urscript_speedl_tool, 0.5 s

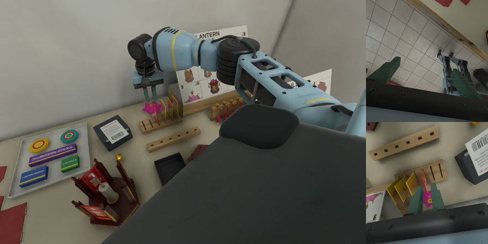R -133 435 550, 0 100 -1, -93 0 -36, 18. L -435 247 -215, -1 100 0, 71 0 71, 110. Base. Head -45 46. Camera 1394, 0 72 69, 100 0 0

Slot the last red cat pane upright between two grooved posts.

speedl(in_tool([-0.029, -0.029, 0.031, 0.00, 0.00, -0.11]), a=5) # right
rq_move(214) # right
speedl(in_tool([0.000, 0.000, 0.000, 0.00, 0.00, 0.00]), a=5) # left
rq_move(0) # left
set_base([0.000, 0.000, 0.000])
set_head([0.00, 0.00])
